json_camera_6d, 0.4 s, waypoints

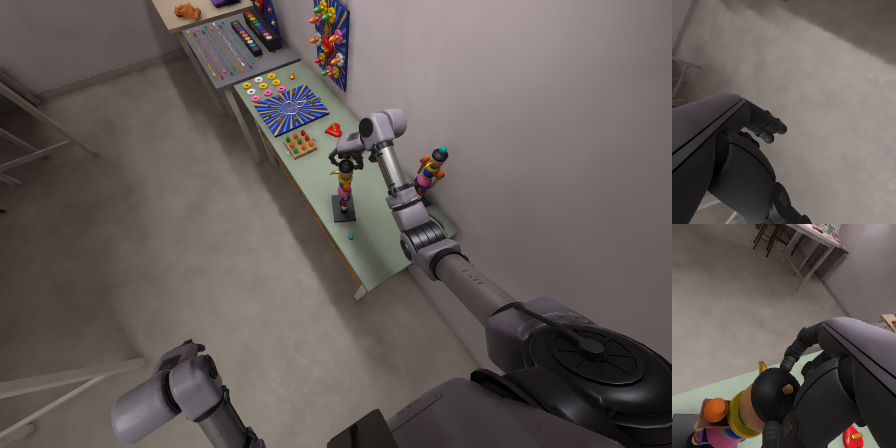R 36 -203 778, -1 41 91, -94 -32 13, 32, tips 15 14 114, 24 78 115, 5 45 63, -12 43 56, -28 40 51. L -345 371 558, -8 76 64, 42 61 -67, 96, tips 15 12 123, 26 -105 124, 5 -106 125, -16 -106 122, -40 -102 103. Base. Head -28 66. Camera 935, 0 -41 -91
{"right": {"position": [0.036, -0.203, 0.778], "rotation": [-0.347, 0.854, -0.388, -0.938, -0.322, 0.131], "gripper": 0.032, "thumb": [0.015, 0.014, 0.114], "index": [0.024, 0.078, 0.115], "middle": [0.005, 0.045, 0.063], "ring": [-0.012, 0.043, 0.056], "little": [-0.028, 0.040, 0.051]}, "left": {"position": [-0.345, 0.371, 0.558], "rotation": [0.902, -0.217, 0.373, 0.424, 0.611, -0.669], "gripper": 0.096, "thumb": [0.015, 0.012, 0.123], "index": [0.026, -0.105, 0.124], "middle": [0.005, -0.106, 0.125], "ring": [-0.016, -0.106, 0.122], "little": [-0.040, -0.102, 0.103]}, "base": [0.000, 0.000, 0.000], "head": [-0.487, 1.150]}

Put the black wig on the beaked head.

{"right": {"position": [0.034, -0.198, 0.759], "rotation": [-0.347, 0.854, -0.388, -0.938, -0.321, 0.131], "gripper": 0.036, "thumb": [0.015, 0.012, 0.117], "index": [0.024, 0.079, 0.118], "middle": [0.005, 0.044, 0.064], "ring": [-0.012, 0.042, 0.056], "little": [-0.027, 0.039, 0.051]}, "left": {"position": [-0.345, 0.371, 0.558], "rotation": [0.902, -0.217, 0.373, 0.424, 0.611, -0.669], "gripper": 0.096, "thumb": [0.015, 0.012, 0.123], "index": [0.026, -0.105, 0.124], "middle": [0.005, -0.106, 0.125], "ring": [-0.016, -0.106, 0.122], "little": [-0.040, -0.102, 0.103]}, "base": [0.000, 0.000, 0.000], "head": [-0.487, 1.150]}
